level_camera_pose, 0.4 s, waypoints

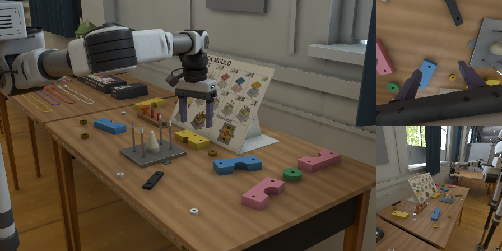R 15 398 1167, 1 100 0, -81 1 58, 77. Base. Camera 564, -1 33 94, 100 2 0
R504599542501600500419501558077 B500500500

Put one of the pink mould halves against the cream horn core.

R504600542 B537426489
